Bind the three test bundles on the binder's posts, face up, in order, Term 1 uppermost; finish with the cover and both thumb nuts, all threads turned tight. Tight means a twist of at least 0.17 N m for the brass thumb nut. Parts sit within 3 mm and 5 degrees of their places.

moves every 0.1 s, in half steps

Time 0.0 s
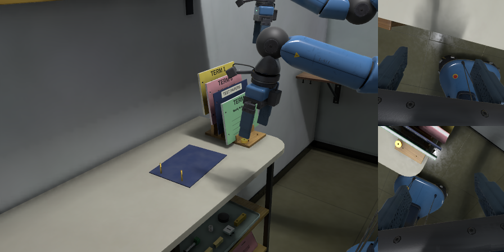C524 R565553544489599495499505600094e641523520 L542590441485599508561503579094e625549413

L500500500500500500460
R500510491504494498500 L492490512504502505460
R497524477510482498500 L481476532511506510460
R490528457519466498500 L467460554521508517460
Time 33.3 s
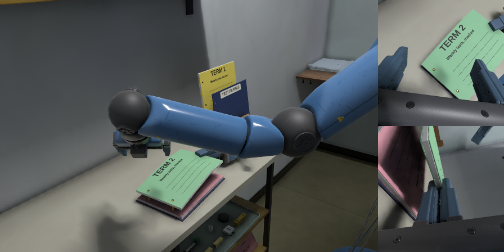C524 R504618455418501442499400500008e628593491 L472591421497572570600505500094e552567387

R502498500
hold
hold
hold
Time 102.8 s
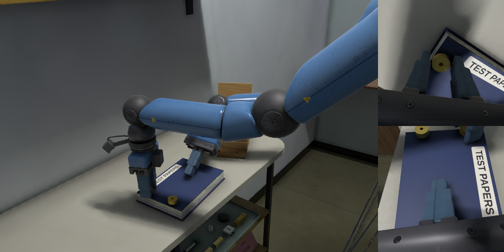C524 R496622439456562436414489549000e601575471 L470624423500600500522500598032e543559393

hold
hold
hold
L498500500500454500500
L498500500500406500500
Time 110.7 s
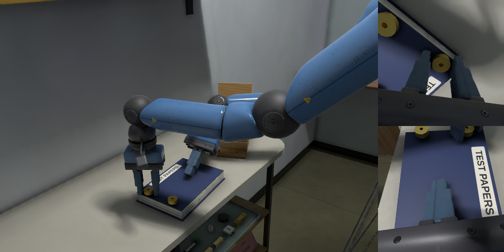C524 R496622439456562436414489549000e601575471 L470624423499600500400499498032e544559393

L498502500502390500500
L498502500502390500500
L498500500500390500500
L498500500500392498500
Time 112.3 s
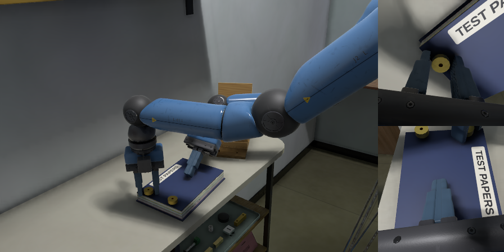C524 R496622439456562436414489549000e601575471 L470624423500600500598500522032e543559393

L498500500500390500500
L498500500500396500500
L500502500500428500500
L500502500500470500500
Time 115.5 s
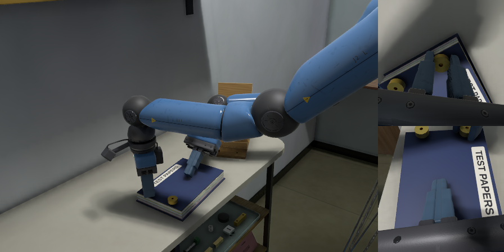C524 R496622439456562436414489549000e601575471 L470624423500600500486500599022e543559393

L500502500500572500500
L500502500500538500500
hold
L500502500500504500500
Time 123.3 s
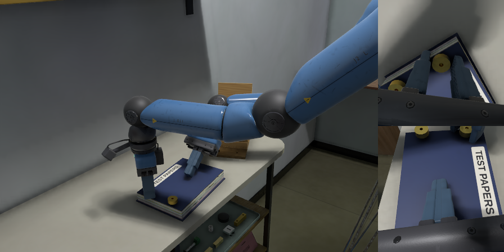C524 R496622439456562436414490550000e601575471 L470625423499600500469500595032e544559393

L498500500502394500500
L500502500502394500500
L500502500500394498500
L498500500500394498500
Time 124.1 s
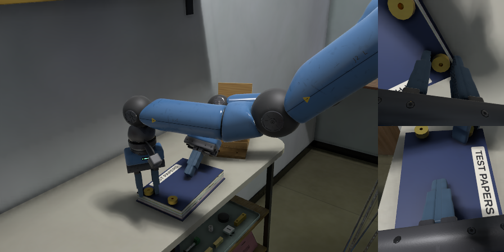C524 R496622439456562436414490550000e601575471 L470624423500600500407500464025e543559393

L498500500500430500500
L500500500500470500500
L498500500500524500500
L498500500500572500500
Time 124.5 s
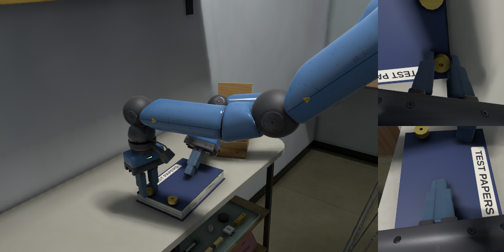C524 R496622439456562436414490550000e601575471 L470624423500600500418500443023e543559393

L500500500500594500500
L500502500500598500500
L498502500500598500500
L498502500500598500500
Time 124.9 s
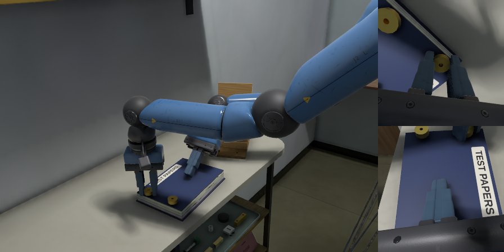C524 R496622439456562436414490550000e601575471 L470624423500600500401500510023e543559393

L498502500500598500500
L500500500500600500500
L500500500500600500500
L500502500498598500500
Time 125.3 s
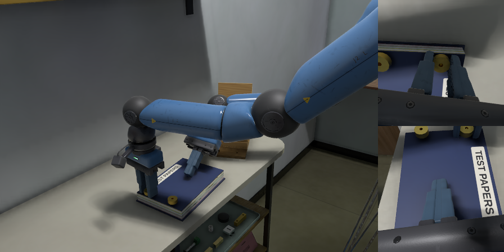C524 R496622439456562436414490550000e601575471 L470624423500600500433500574023e543559393

L500502500498596500500
L500502500500592500500
L498502500500568500500
L498502500500538500500
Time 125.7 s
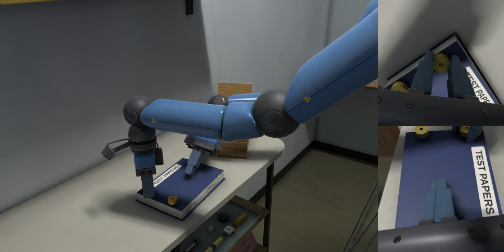C524 R496622439456562436414490550000e601575471 L470624423500600500489500599024e543559393

L498500500500516500500
hold
hold
L498500500500512500500
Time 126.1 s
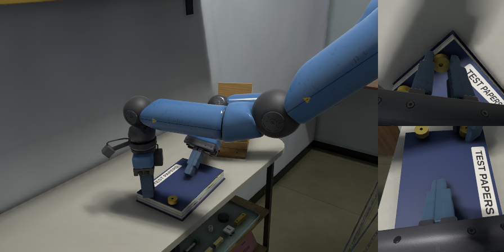C524 R496622439456562436414490550000e601575471 L470624423500600500496500600023e544559393

L498500500500524500500
L498500500500528500500
L500502500500528500500
hold
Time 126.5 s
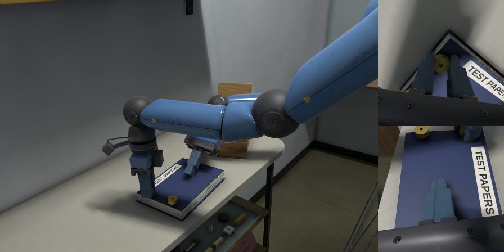C524 R496622439456562436414490550000e601575471 L470624423499600500513500599023e544559393

L500502500500510498500
L500502500500508498500
hold
L500500500500506500511
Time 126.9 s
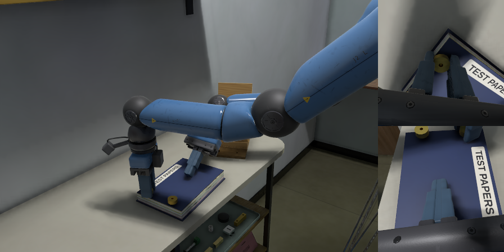C524 R496622439456562436414490550000e601575471 L470624423500600500515500599023e543559393

hold
hold
hold
hold
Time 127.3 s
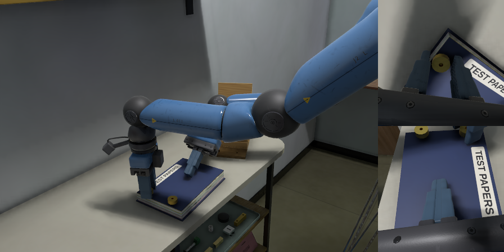C524 R496622439456562436414490550000e601575471 L470624423500600500516500599034e544559393

L498502500
L498498500
L498482500500496500500
L498466500500486500500
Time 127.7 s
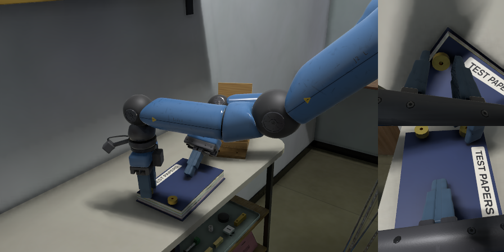C524 R496622439456562436414490550000e601575471 L470623423500600500516500599034e544559393

L500466498500456500500
L502474498500424500500
L502480498500406500500
L500482498500400500500
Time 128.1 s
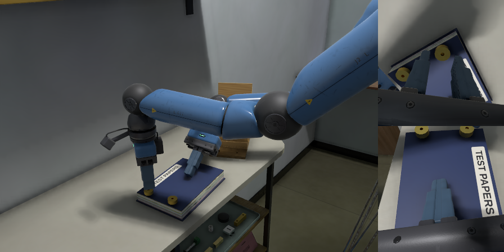C524 R496622439456562436414490550000e601575471 L470616423499600500467500594034e544560392

L501484496502400500500
L505486495502400500500
L507490495500398500500
L507492495500398498500
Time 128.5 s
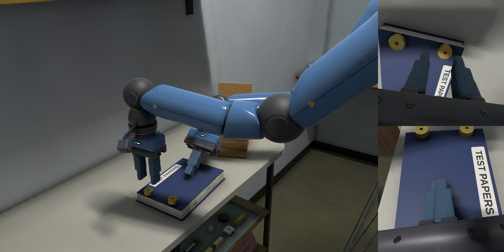C524 R496622439456562436414490550000e601575471 L472613421499600500410499544034e546561391

L507494495502400500500
L509494492502400500500
L509494492502398500500
L509496492502398500500
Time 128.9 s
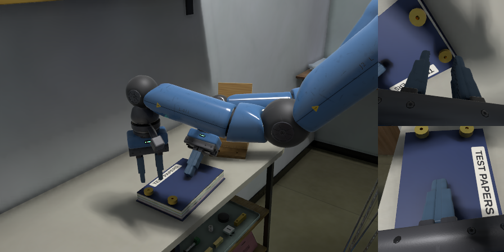C524 R496622439456562436414490550000e601575471 L474611420499600501405499469034e548563390

L511498494502400498500
L513498494502400498500
L513498492500398500500
L513500492500398500500
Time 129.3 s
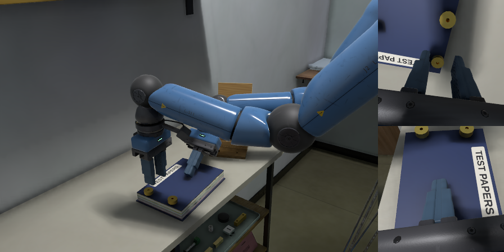C524 R496622439456562436414490550000e601575471 L477611418499600500453500412034e550566389

L511502492502400500500
L513504492502400500500
L513504492502400498500
L513502492502398498500
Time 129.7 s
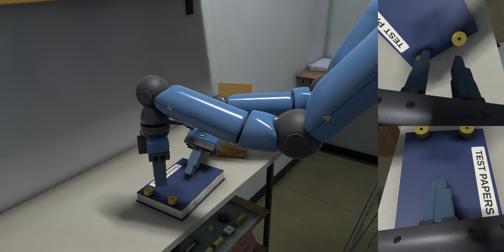C524 R496622439456562436414490550000e601575471 L480611416498600501528501404034e553568388

L512506490502398500500
L513508492502400500500
L513508492502400500500
L511508492502398498500
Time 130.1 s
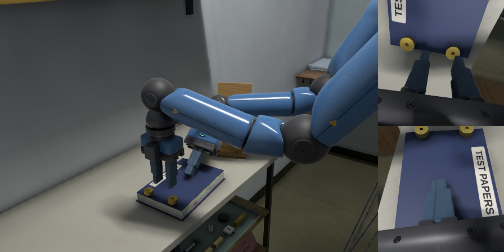C524 R496622439456562436414490550000e601575471 L483612414498600501587502450034e556571386

L509510492502398498500
L509512492502400498500
L509514492500400498500
L509516492500400498500
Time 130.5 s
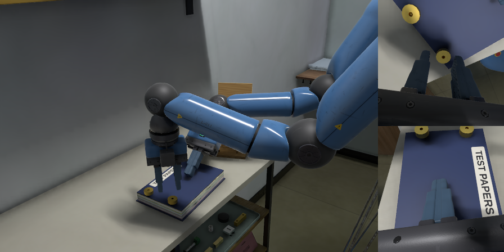C524 R496622439456562436414490550000e601575471 L485614413499600501597500525034e559572385

L505518495500404500500
L503518495500412500500
L504516497500434498500
L502512498500456498500
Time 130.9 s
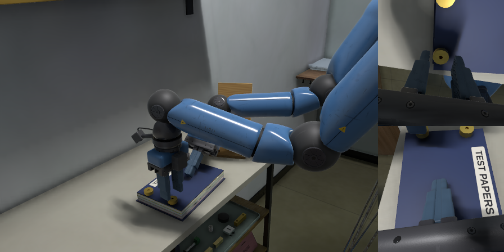C524 R496622439456562436414490550000e601575471 L487618411500600500563500578034e560574384

L498506498500478500500
L498502500500494500500
hold
hold
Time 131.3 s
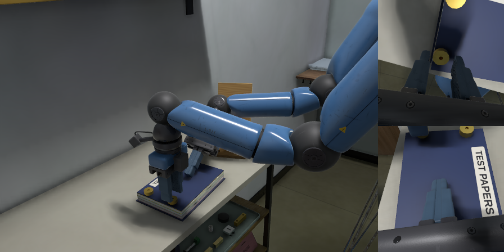C524 R496622439456562436414490550000e601575471 L487619411500600500555500584034e560574384

L498510500
L498520500
L500524500
L500520500
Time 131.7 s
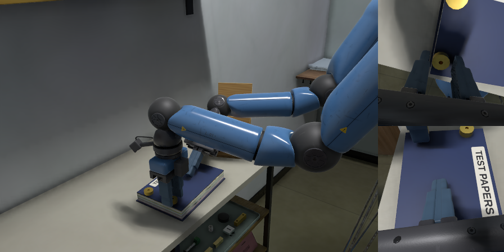C524 R496622439456562436414490550000e601575471 L487623411500600500555500584034e561574384

L498512500
hold
hold
L498500500500500500466
hold
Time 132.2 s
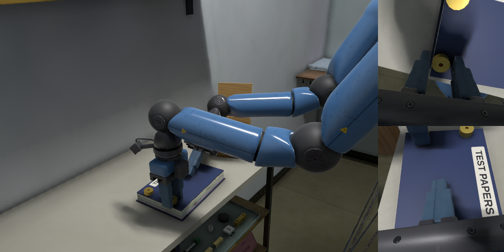C524 R496622439456562436414490550000e601575471 L487624411500600500555500584034e561574384

hold
hold
L498502500500506500500
L498502500500544500500
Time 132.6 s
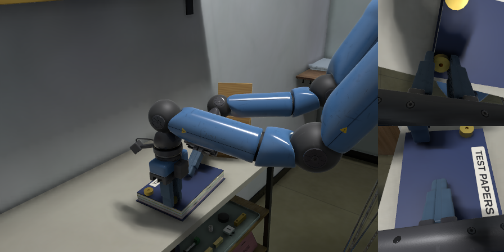C524 R496622439456562436414490550000e601575471 L486624411500600500557500582023e561574384

L500502500500586500500
L500502500500604500500
L500502500500608500500
L498502500500608500500
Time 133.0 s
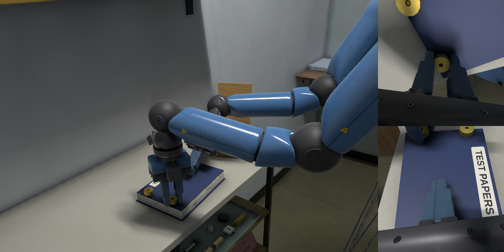C524 R496622439456562436414490550000e601575471 L486624411500600500597500524022e561574384

L498502500498608500500
L498502500498610500500
L498502500500610500500
L498502500500608500500
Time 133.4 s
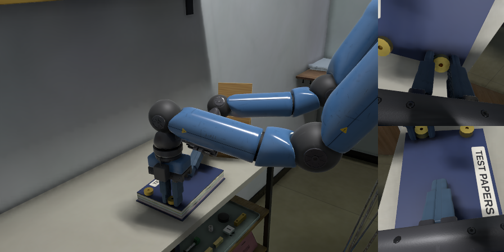C524 R496622439456562436414490550000e601575471 L487624411500600500583500444022e561574384

L498502500500608500500
L498502500500610500500
L498502500500608500500
L498502500500608500500
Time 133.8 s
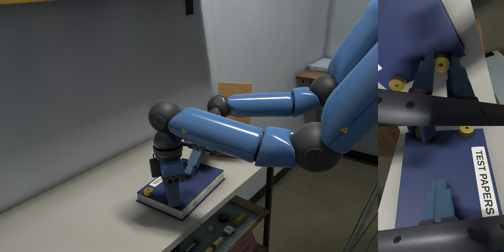C524 R496622439456562436414490550000e601575471 L487624411500600500515500401022e561574384

L498502500500610500500
L498502500500610500500
L498502500500608500500
L498502500500608500500
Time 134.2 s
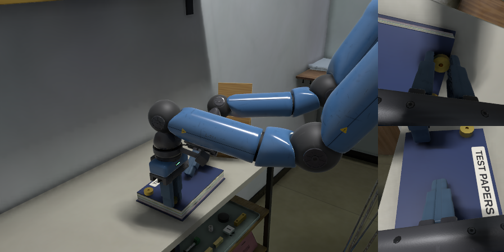C524 R496622439456562436414490550000e601575471 L487624411500600500437500422022e561574384

L498502500500608500500
L498502500500610500500
L498502500500610500500
L498502500500608500500
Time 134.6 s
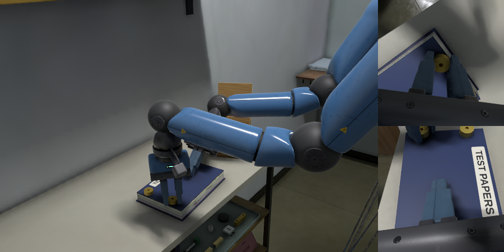C524 R496622439456562436414490550000e601575471 L486624411500600500400500494022e561574384

L498502500500608500500
L498502500500610500500
L498502500500608500500
L498502500500608500500
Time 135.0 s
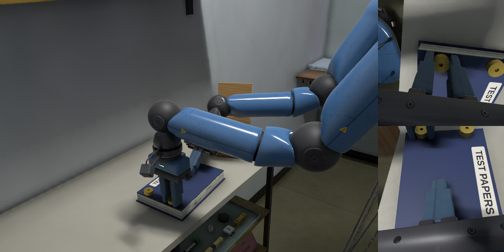C524 R496622439456562436414490550000e601575471 L486624411500600500428500569022e561574384

L498502500500610500500
L500502500500610500500
L500502500500602500510
L500502500500572500500
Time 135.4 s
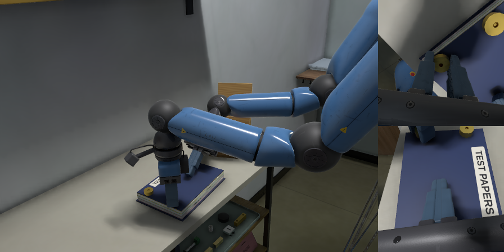C524 R496622439456562436414490550000e601575471 L486624411500600500501500600022e561574384

L498502500500538500500
L498502500500516500500
hold
hold
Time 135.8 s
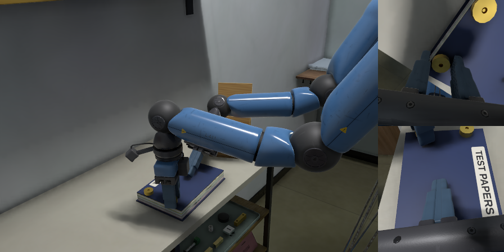C524 R496622439456562436414490550000e601575471 L486624411500600500519500598032e561574384

hold
hold
L500500500500452500500
L500500500500406500500
L498500500500392500500
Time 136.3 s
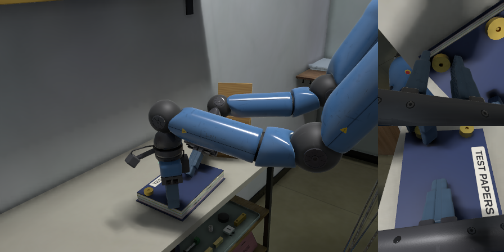C524 R496622439456562436414490550000e601575471 L487624411500600500474500597032e561574384

L498500500500392500500
L498502500500390500500
L500502500500390500500
L500500500500390500500
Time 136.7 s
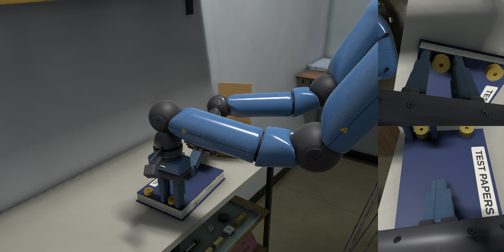C524 R496622439456562436414490550000e601575471 L487624411500600500411500545032e561574384

L498500500500390500500
L498502500500390500500
L498502500500390500500
L498500500500390500500
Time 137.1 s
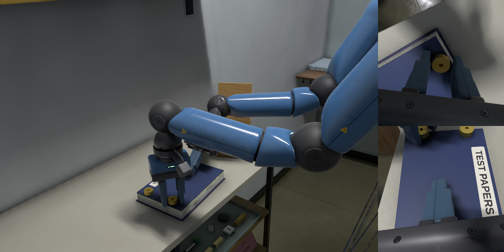C524 R496622439456562436414490550000e601575471 L486624411500600500407500464032e561574384

L498500500500392500500
L498500500500392500500
L500502500502390500500
L500502500502390500500
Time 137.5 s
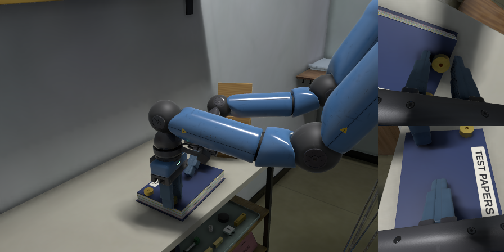C524 R496622439456562436414490550000e601575471 L487624411500600500464500407032e561574384

L498500500500390500500
L498500500500390500500
L498502500500390500500
L498502500500390500500
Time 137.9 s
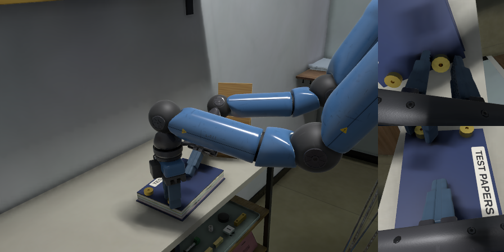C524 R496622439456562436414490550000e601575471 L486624411500600500545500411032e561574384

L498500502500390500500
L500500500500392500500
L500500500500390500500
L498500500500390500500
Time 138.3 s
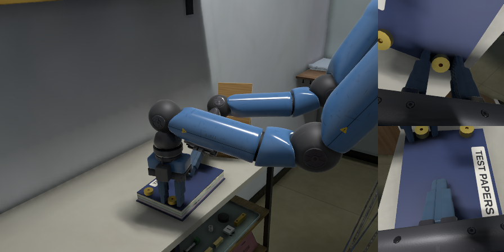C524 R496622439456562436414490550000e601575471 L487624411500600500597500474032e561574384

L498500500500390500500
L498502500500390500500
L500502500500392500468
L500500500500390500500
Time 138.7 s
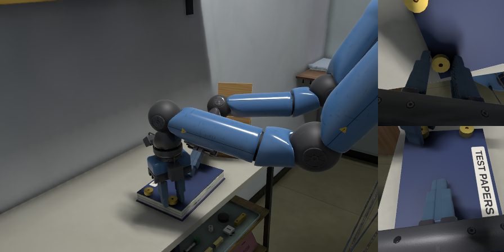C524 R496622439456562436414490550000e601575471 L487624411500600500584500554032e561574384

L498500500500396500500
L498502500500428500500
L498502500500470500500
L500502500500530500500
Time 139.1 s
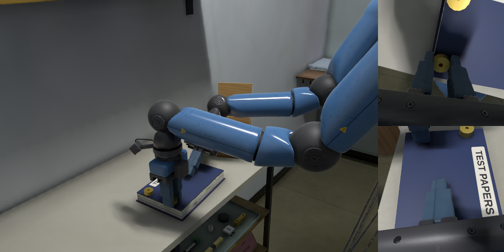C524 R496622439456562436414490550000e601575471 L486624411500600500557500582024e561574384

L500502500500584500500
L500502500500606500500
L498502500500610500500
L498502500500610500500
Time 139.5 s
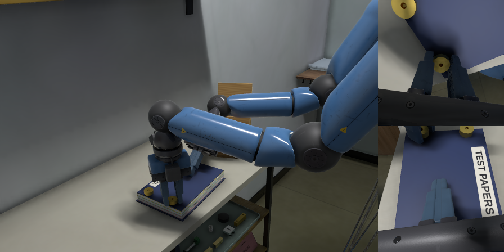C524 R496622439456562436414490550000e601575471 L486624411500600500599500517024e561574384

L498502500500610500500
L498502500500610500500
L498502500500610500500
L498502500500610500500
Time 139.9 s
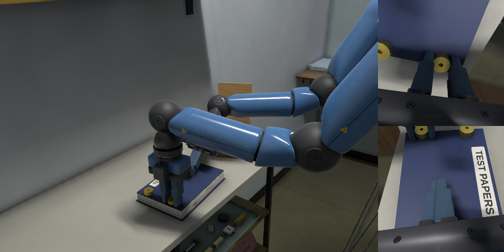C524 R496622439456562436414490550000e601575471 L487624411500600500579500438024e561574384

L498502500500610500500
L498502500500610500500
L498502500500608500500
L498502500500608500500
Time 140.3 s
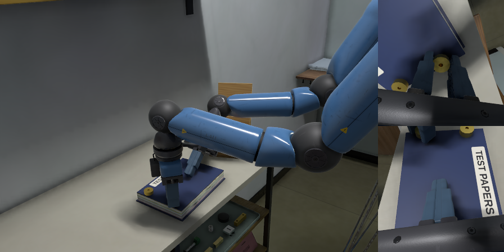C524 R496622439456562436414490550000e601575471 L487624411500600500508500400024e561574384

L498502500500610500500
L498502500500610500500
L498502500500610500500
L498502500500610500500
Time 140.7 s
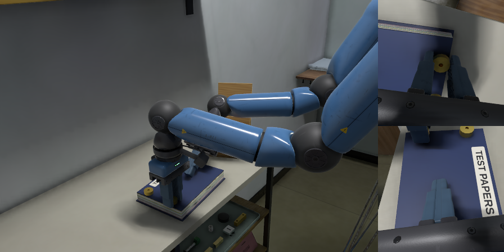C524 R496622439456562436414490550000e601575471 L487624411500600500431500428024e561574384

L498502500500610500500
L498502500498610500500
L498502500498610500500
L498502500500610500500
